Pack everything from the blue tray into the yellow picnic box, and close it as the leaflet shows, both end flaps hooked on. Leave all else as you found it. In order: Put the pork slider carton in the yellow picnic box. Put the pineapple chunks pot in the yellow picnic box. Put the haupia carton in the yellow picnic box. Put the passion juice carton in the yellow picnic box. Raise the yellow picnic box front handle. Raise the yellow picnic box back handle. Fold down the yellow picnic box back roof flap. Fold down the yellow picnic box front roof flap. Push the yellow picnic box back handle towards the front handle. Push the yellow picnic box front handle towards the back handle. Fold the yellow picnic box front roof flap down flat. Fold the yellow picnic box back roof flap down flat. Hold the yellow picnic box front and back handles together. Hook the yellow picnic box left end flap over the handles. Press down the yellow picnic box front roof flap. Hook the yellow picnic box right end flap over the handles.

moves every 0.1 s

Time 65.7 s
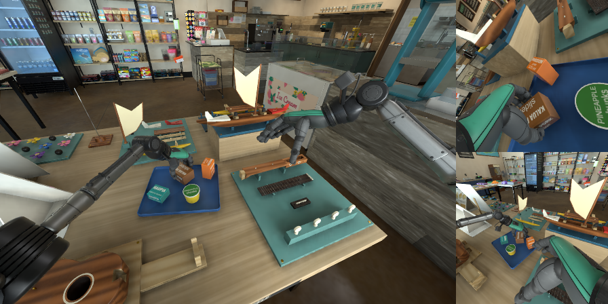C537 R537563344449579466445500584096t515488623i521606624m504606625r487607622l472604602e617560275 L460620379493600505439500421056t515489624i521418626m504418625r488419622l472417609e426570277

Li500505500m500502500r500503500
Lt500484497i500511499m500507499l500503500
Li500512499m500508499l500504500
hold
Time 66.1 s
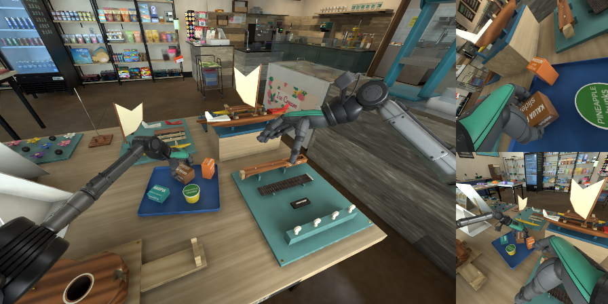C537 R537563344449579466445500584096t515488623i521606624m504606625r487607622l472604602e617560275 L461620379493600505439500421053t516486624i521418625m504418625r487419622l472419609e426570277

Lt499483497r500504499l500501500
Lm500505500l500501500
R498501500t500502501i500498501m500497500r500497500l500498501 L500497500
R489506501502498498500t500508501i500492501m500492500r500492500l500494503 L500487500
R478512502504495496500t500511501i500489501m500488500r500488500l500492504 L499474499
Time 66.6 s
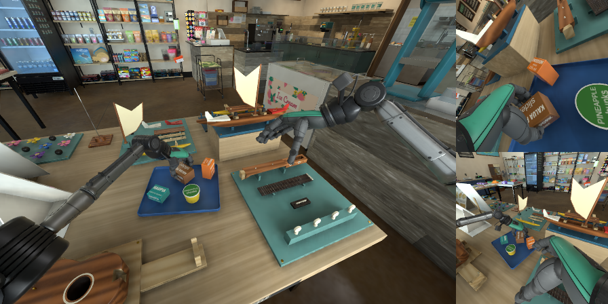C537 R536564345450580467444500583096t515491624i521602625m504603625r488603622l472602604e616561276 L460618379493600505439500421053t516486624i521419625m504419625r487420621l472420609e426569277

R469518503506493495500t500507500i500494500m500495500r500495500 L494461493500502500500e483488499
R464521505507492494500t500505500i500496500m500495500r500495500l500496502 L489454486500504500500
R461522505507492494500t500505501m500498500 L483453480500506500500
R461523504507492493500t500513501i500493501m500495500 L480455475499507500500
